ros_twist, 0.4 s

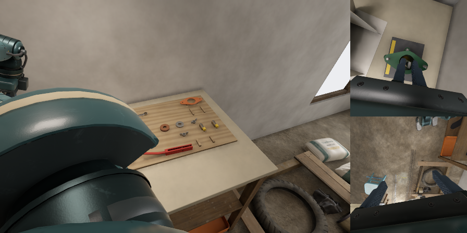R 357 -382 428, 0 0 -100, 0 100 0, 110. L -107 799 259, -41 11 -91, 25 97 0, 16. Base. Head 54 40. Camera 79 69 616, 45 62 -64, 81 -58 0

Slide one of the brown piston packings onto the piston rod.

right_twist: {linear: {x: 0.000, y: 0.000, z: 0.000}, angular: {x: 0.00, y: 0.00, z: 0.00}}
right_gripper: {position: 0.110}
left_twist: {linear: {x: 0.071, y: -0.027, z: 0.075}, angular: {x: 0.01, y: 0.02, z: -0.09}}
left_gripper: {position: 0.056}
cmd_vel: {linear: {x: 0.000, y: 0.000}, angular: {z: 0.000}}
head: {pan: 0.00, tilt: 0.00}
